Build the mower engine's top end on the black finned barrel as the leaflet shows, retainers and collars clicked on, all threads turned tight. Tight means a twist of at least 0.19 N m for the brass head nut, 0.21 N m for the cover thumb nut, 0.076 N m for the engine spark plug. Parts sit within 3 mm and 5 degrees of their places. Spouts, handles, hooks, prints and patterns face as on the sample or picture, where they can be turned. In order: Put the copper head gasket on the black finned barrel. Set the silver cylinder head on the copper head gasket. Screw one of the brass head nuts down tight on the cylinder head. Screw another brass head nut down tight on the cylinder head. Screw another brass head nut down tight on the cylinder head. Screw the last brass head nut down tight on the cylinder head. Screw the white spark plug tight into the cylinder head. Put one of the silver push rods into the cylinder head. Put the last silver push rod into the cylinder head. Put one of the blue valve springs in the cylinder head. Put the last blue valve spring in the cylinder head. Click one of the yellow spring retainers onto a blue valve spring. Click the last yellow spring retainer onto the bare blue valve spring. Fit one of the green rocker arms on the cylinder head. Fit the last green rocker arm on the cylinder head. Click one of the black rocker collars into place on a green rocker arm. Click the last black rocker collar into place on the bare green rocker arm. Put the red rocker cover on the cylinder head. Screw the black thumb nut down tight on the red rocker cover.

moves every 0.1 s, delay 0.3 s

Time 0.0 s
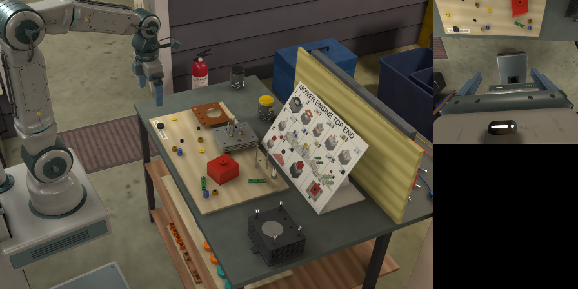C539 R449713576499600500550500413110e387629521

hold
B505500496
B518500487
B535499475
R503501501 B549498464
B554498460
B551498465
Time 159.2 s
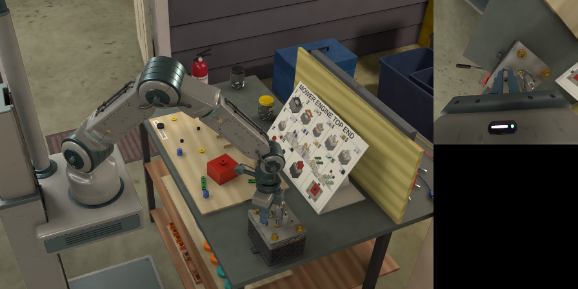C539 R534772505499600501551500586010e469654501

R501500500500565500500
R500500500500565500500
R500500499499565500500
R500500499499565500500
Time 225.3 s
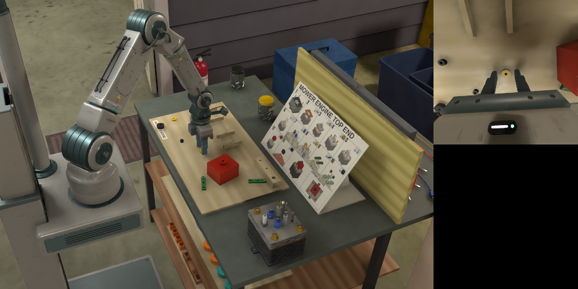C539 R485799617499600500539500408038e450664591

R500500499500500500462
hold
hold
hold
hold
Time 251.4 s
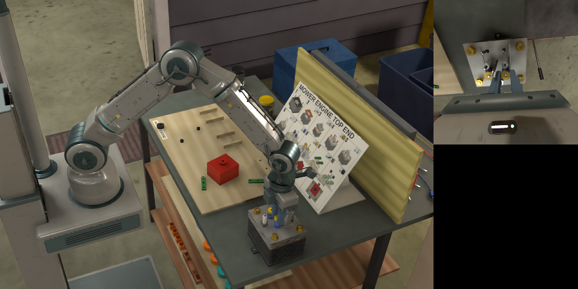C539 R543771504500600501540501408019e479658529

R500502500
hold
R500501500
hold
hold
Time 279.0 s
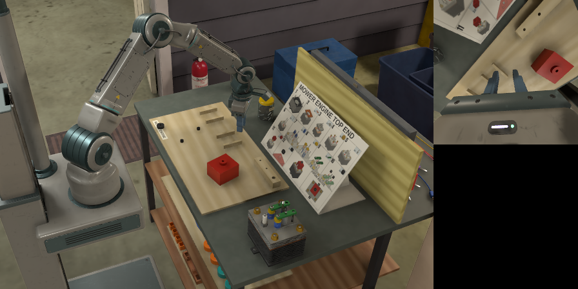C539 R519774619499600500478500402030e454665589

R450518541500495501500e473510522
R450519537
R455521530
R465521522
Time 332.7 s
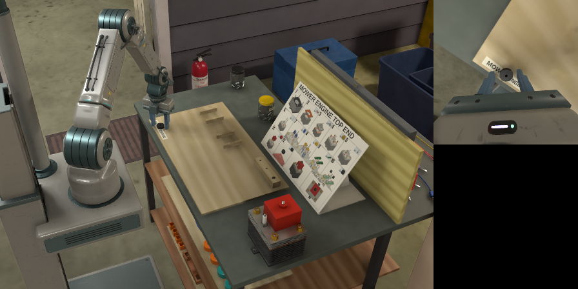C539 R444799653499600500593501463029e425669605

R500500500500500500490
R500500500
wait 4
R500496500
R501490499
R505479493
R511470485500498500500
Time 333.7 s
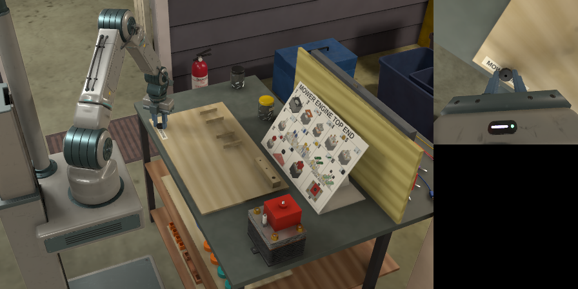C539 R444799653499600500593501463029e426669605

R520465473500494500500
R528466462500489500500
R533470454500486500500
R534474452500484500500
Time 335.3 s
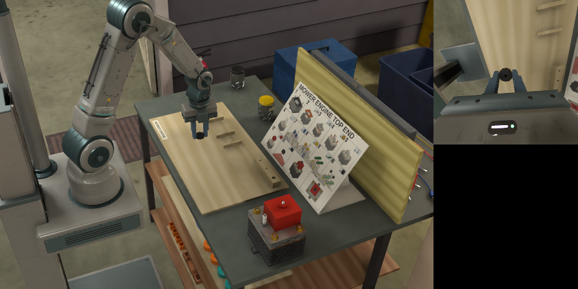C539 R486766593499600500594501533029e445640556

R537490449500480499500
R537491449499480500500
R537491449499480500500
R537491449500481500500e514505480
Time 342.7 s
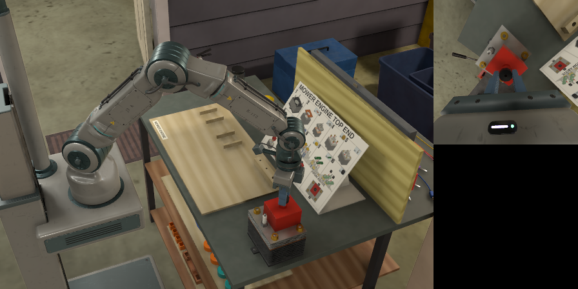C539 R548757510500600500537500593028e473653515

R500500502
R499500502
hold
R498500501
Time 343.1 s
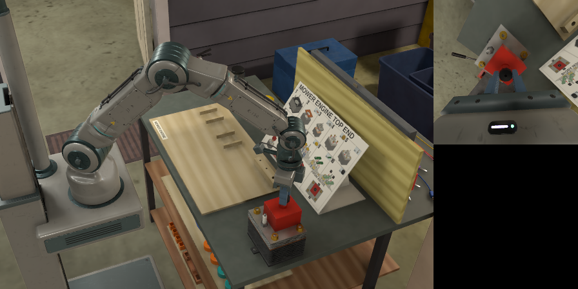C539 R548757511500600500537500593028e473653515

hold
R498500500
R499500499
R500500498
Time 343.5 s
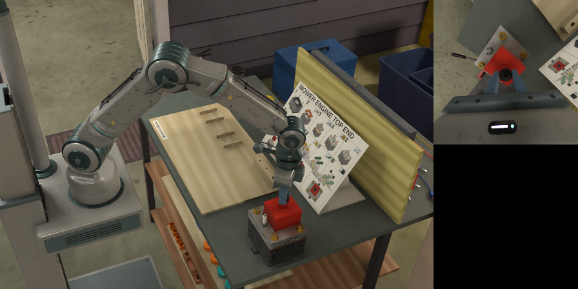C539 R547757511500600500537500593028e472653515

R501500498
hold
hold
hold
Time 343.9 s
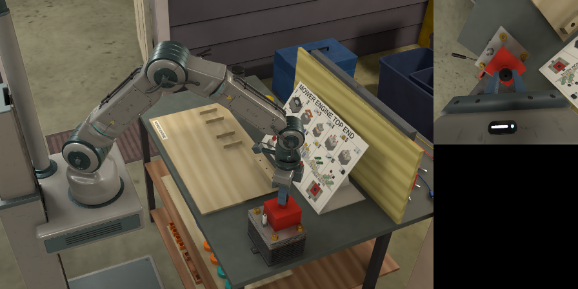C539 R547757511500600500537500593028e472653515

R500495500
R500492500
R500492500
hold
hold
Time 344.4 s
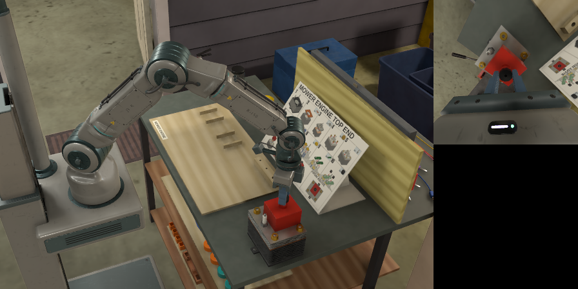C539 R547757511500600500537500593028e472653515

hold
R499503500
R499506500500499501500e504502502
R499506500e504503502
Re502501502
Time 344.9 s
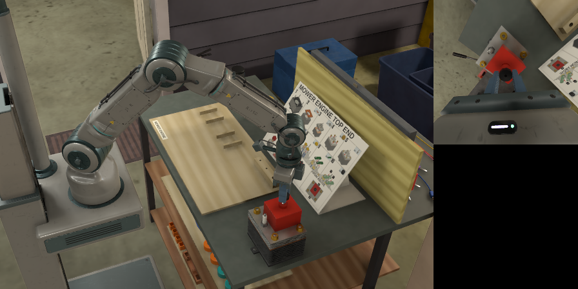C539 R547755511500600500537500593028e471652515

hold
hold
hold
hold
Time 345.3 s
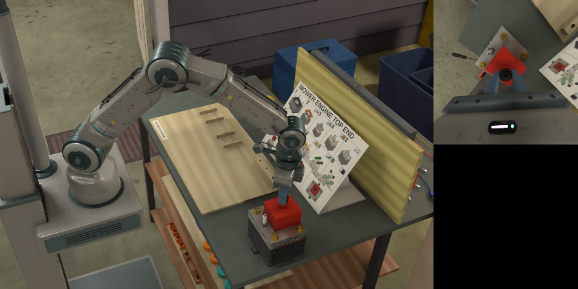C539 R547757511499600500536500593028e472653516

R501501499
R501503499
R500505500
R500506500
R500507500
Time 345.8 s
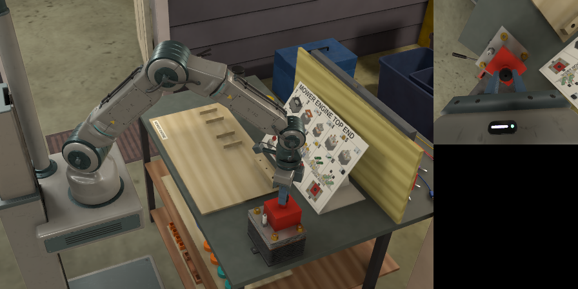C539 R547757511499600500536500593028e472653516

R500504500
hold
hold
R500501500500525500500
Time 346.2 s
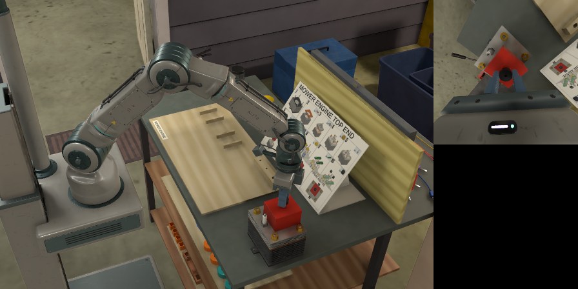C539 R547759511499600500536500593028e473654515

R500501500500550500500
R500501500500564500500
R500501500500565500500
R500501500500566500500
R500501500500566500500e503502522
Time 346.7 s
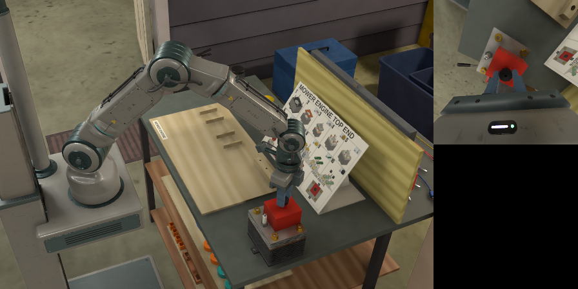C539 R547759511499600501563500578028e474654518

R500501500500565500500
R500501500499565500500
R500501500499565500500
R500501500500565500500
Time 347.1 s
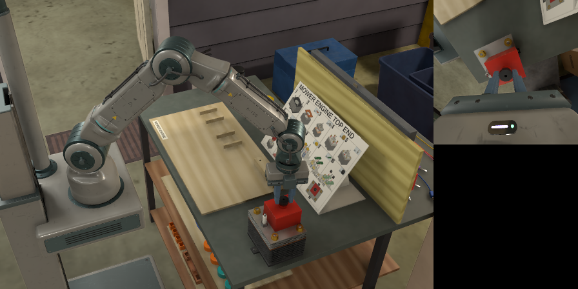C539 R547759511499600501600501499028e475654525

R500500500500565500500
R500500500499565500500
R500500500499565500500e505508523
R500500500500565500500
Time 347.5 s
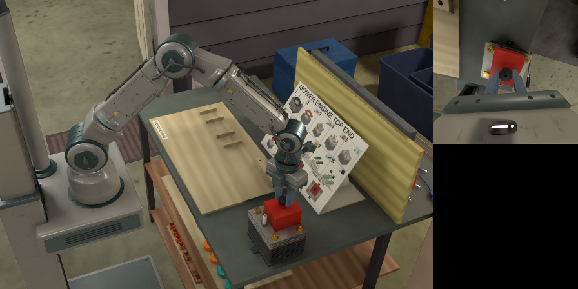C539 R547759511500600501552501415028e476656535

R500500500500564500500
R500500500499564501500
R500500500499565501500e505512523
R500500500499565500500
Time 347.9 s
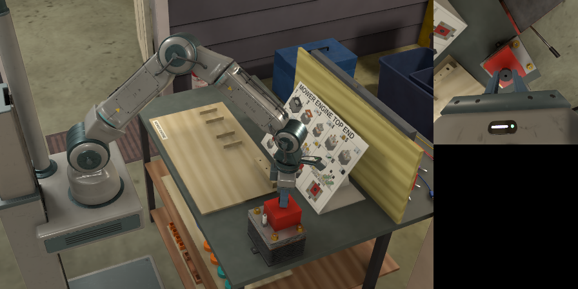C539 R547759511500600501476501403028e477658541

R500500500499565500500
R500500500500564500500
R500500500499564500500e505515521
R500500500499565500500
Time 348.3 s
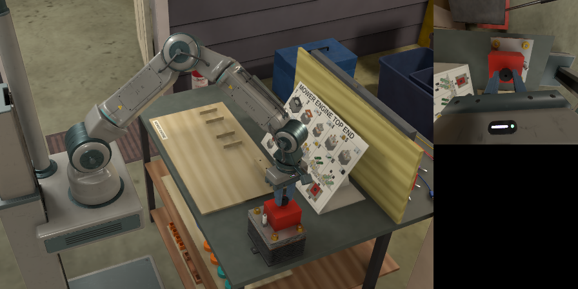C539 R547759511499600501409500458028e479662549

R500499501499565500500
R500499501500565500500e505517518
R499499501500565500500
R499499501499565500500
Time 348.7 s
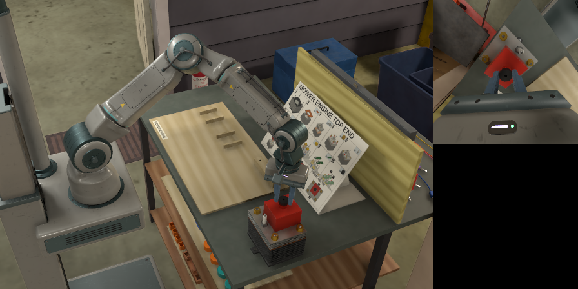C539 R547759511499600501410499544028e481667557

R499499501499564500500
R499499501499560500500e505518514
R499499501499540500500
R499499501499517500500
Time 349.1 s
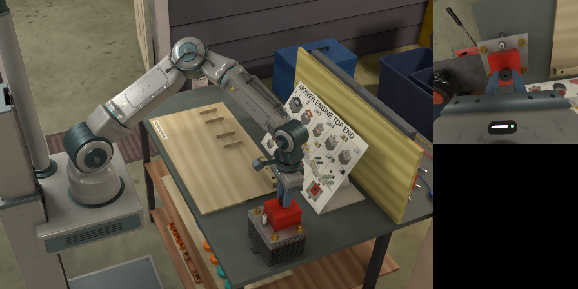C539 R547759510499600501479499598028e483674563

hold
hold
R499499501500500500510
R499499501500500500509
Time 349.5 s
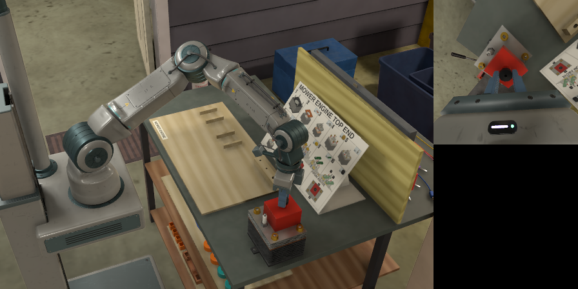C539 R547759510500600501536499593028e485679567

hold
hold
R500501499500495501500
R500500499500474501500
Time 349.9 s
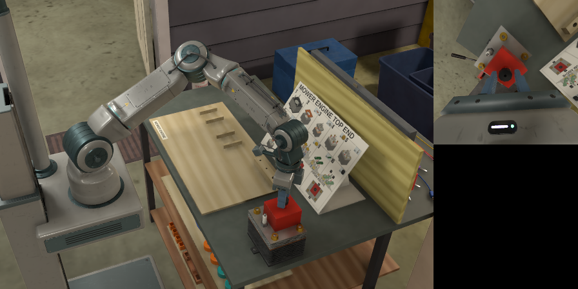C539 R547759511500600501537499593038e484679567

R500500499500452500500
R500499499501439500500e495484488
R500500500501436500500
R501500500500435500500
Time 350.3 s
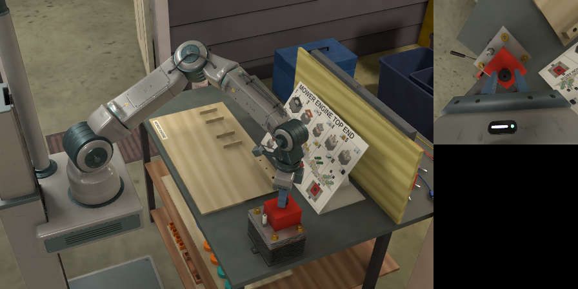C539 R547759511499600501515499599037e484676565

R500500499500435500500
R500500500500435500500e495484484
R500500500501435500500
R500500500501435500500
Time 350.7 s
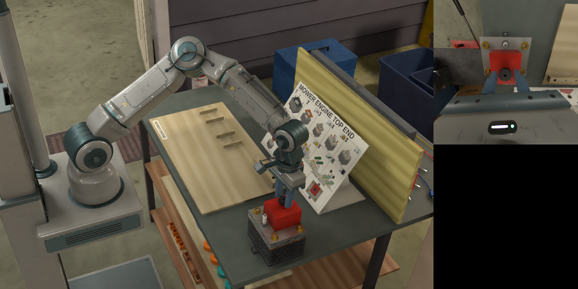C539 R547759511499600501442499581037e483671561

R499499499500435500500
R500500500500435500500e495489483
R500500500500436500500
R500500500500436501500
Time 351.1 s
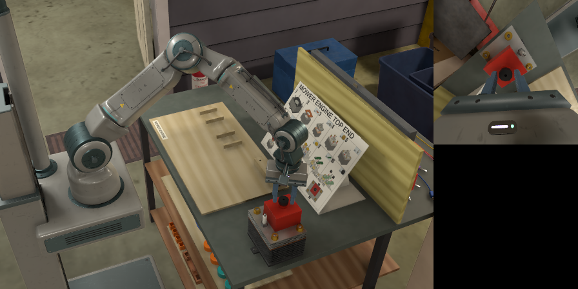C539 R547759511499600501400499505037e480664553

R500499499500435500500
R500500500501435500500
R500500500501435500500e497493481
R500500500500436500500
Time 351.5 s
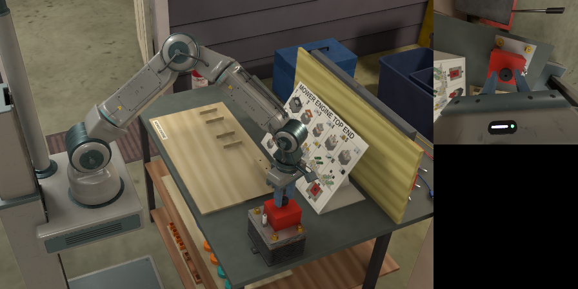C539 R547759511499600501433500425037e478660546

R500500501500436500500
R500500500500435500500
R500500499500435500500
R500500500500435500500
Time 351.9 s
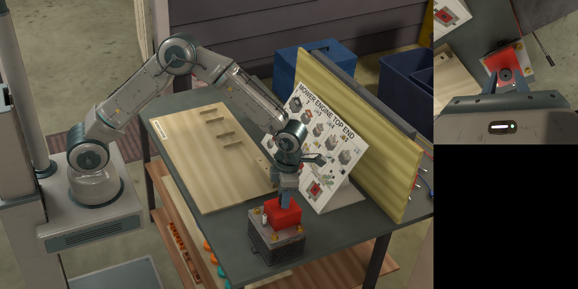C539 R547759511499600501528501404037e476656536

R500500500500436500500
R500500500500436500500e498498483
R500500500501435500500
R500500500501435500500
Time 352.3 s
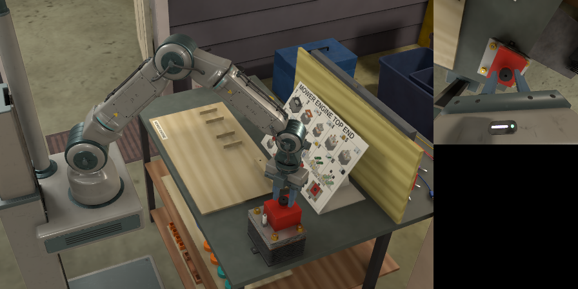C539 R547759511499600501588501452037e475655529

R500500499500435500500
R500500500500436500500
R500500501500440500500e498500485
R500500500501460500500
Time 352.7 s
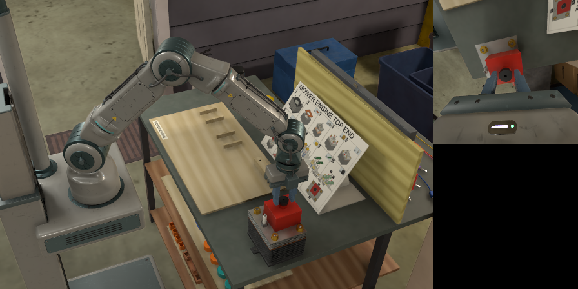C539 R547759511499600501592500539037e474654522

hold
R500500500500497500500
hold
hold
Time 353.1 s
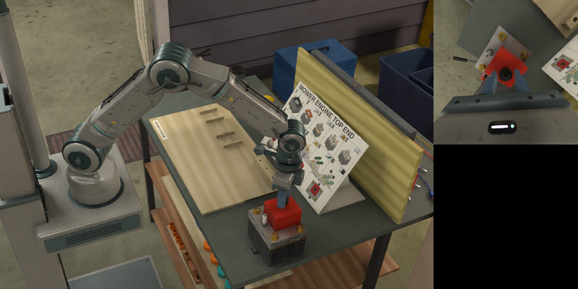C539 R547759511499600501538500592037e474654516

R500500500500501500463
hold
hold
hold
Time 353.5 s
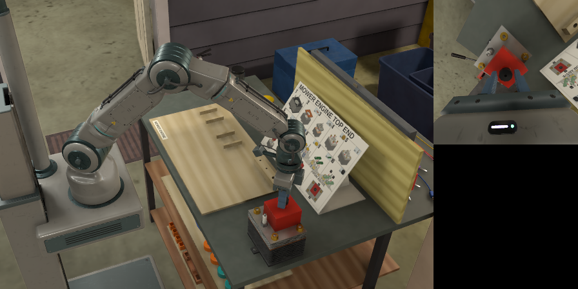C539 R547759511499600501536500593037e474654515

R500500500500513500500
R500500500500537500500
R500500500500556500500
R500500500500564500500
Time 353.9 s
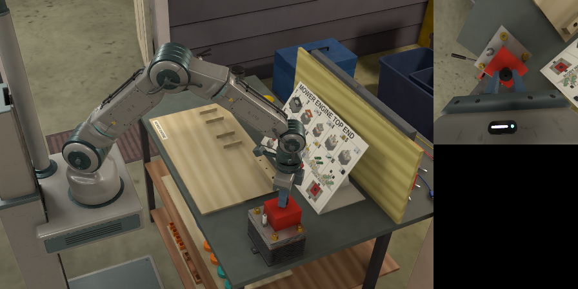C539 R547759511499600501536500593028e474654515

R500500500499565500500
R500500500499565500500e503501523
R500500500499564500500
R500500500500564500500
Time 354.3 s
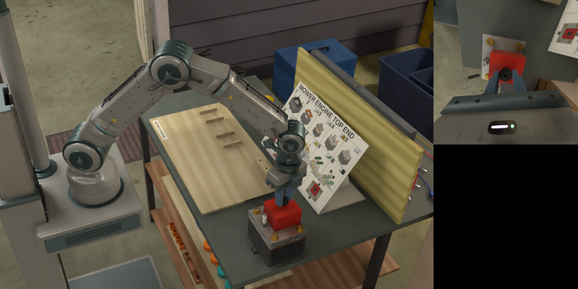C539 R547759511499600501585500552028e474654520

R500500500500565500500
R500500500500565500500
R500500500500565500500
R500500500500565501500e505507522
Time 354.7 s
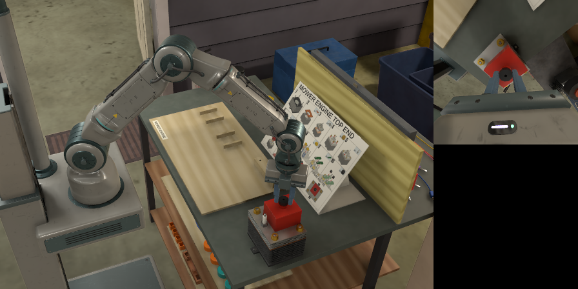C539 R547759511499600501594501466028e475654528

R500500500500565501500
R500500500500564500500
R500500500499564500500
R500500500499565500500
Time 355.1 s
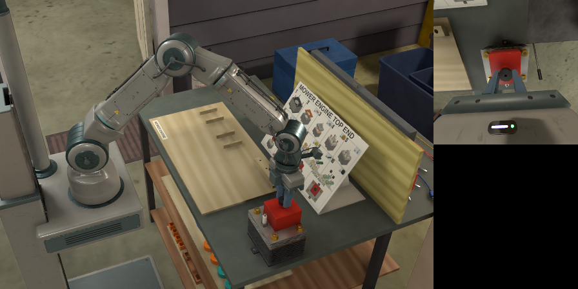C539 R547759511500600501531501405028e477656536

R500500500499565500500
R500500500499565500500e505513523
R500500500499564500500
R500500500499564500500
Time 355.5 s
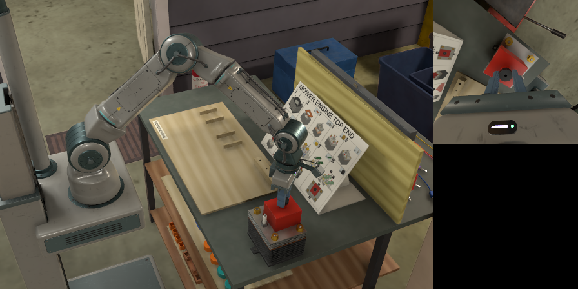C539 R547759511499600501446501416028e478659544

R500500500500565500500
R500500500500565500500e506516520
R499500500500565500500
R499500500500565501500
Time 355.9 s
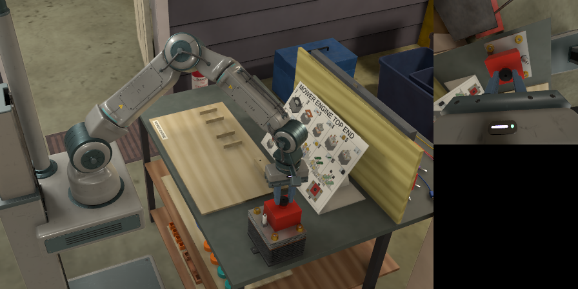C539 R547760511500600501401500490028e480664552

R499500500500565501500
R499500500500565500500e506519517
R499500501499565500500
R499500501499564501500
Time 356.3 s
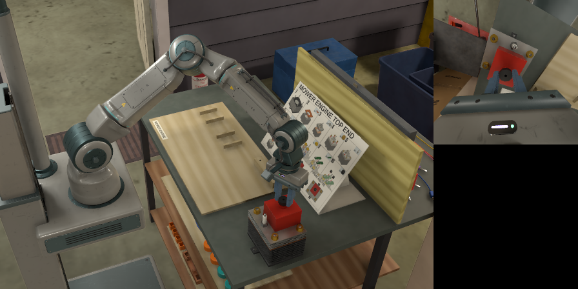C539 R547760511500600501430499572028e482670560

R499499501500551501500
R499499501500527500500
R499499501500509500500
hold
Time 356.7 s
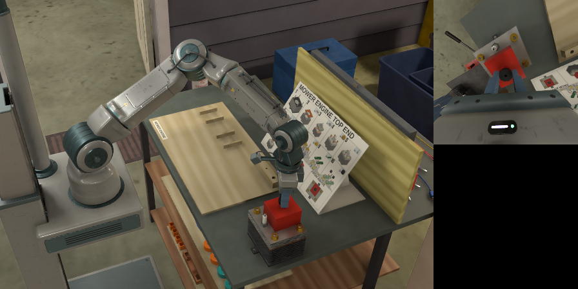C539 R547760510500600501513499599028e484677566

hold
R499499501500499500510
R499499501500499500509
hold
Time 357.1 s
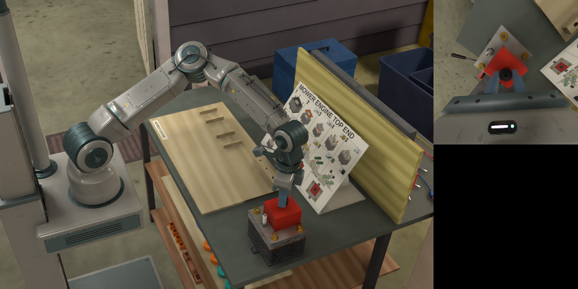C539 R547760510500600501537499593028e485679567

hold
R500501499500495501500
R500500499500475501500e499496496
R500500499500452500500
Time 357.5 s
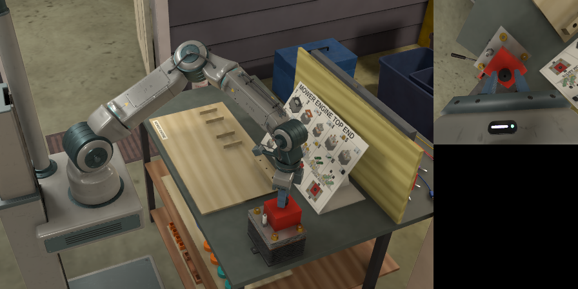C539 R547759511500600501536499593037e484679567

R500500500501438500500
R500500500500435500500e495483486
R500500500500435500500
R500500500500435500500
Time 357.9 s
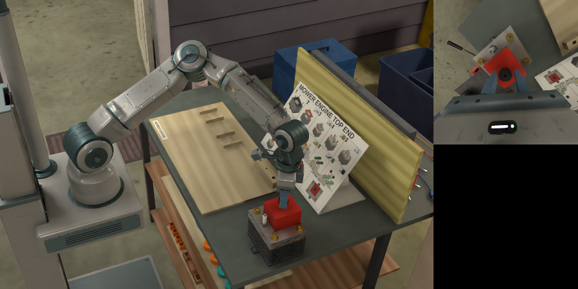C539 R547760511499600501505499600037e484677565

R500499500501436500500e496484483
R500500499501436500500
R500500500500435500500
R500500500500435500500
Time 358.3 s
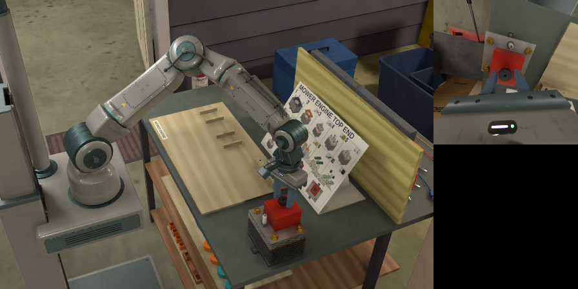C539 R547760511499600500425499566037e482670559

R500499500500435500500
R500500500500435501500e496489482
R500500500500435501500
R500500500501436500500
